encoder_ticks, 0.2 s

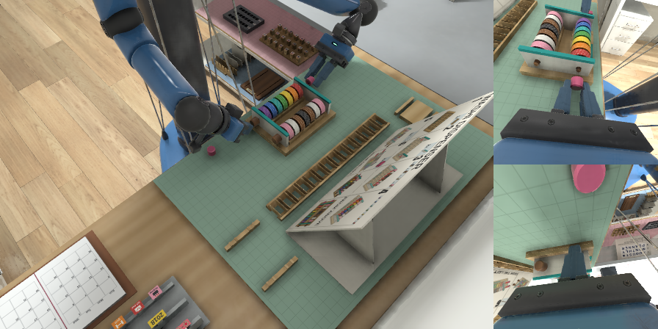R joints 7 -11 99 40 -93 -97, 360 -108 50, 0 64 -77, -100 0 0, 0. L joints 22 -6 86 51 -102 68, 362 148 48, -1 -82 -57, -100 1 -1, 21. Torso joints 769. Base. Camera 856 -507 832, -44 34 -83, 67 74 -5
2130,1922,3174,2499,988,948,0,2300,1980,3026,2625,887,2822,21,769,0,0,2048

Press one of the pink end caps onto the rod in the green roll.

2129,1923,3173,2499,988,949,0,2287,1977,3022,2628,900,2832,0,769,0,0,2048
